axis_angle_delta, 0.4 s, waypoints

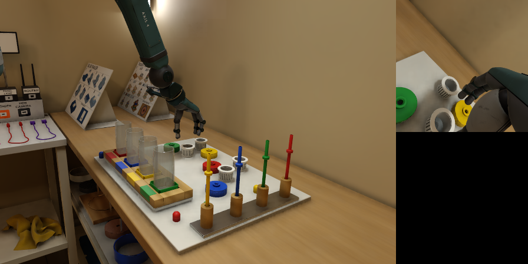R 671 71 98, 0 0 -100, 100 9 0, 64, tips 16 7 124, 21 86 125, 4 86 125. Base. Camera 137 -797 418, 53 80 -30, 84 -55 2

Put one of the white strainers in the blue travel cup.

position: 0.0 0.1 -4.2; rotation: -0.72 -0.42 -0.56 0.2; gripper: 6.4; thumb: 0.0 -0.1 0.0; index: 0.0 0.0 0.0; middle: 0.0 0.0 0.0
base: 0.0 0.0 0.0
